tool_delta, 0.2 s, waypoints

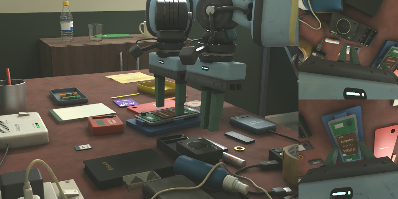R 47 254 898, 0 100 0, -56 -1 83, 66. L 115 237 712, -6 100 -5, -56 1 83, 11. Camera 300, 0 26 97, 100 0 0

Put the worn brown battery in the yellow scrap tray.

R500500509500500500483 L500500500499499500496
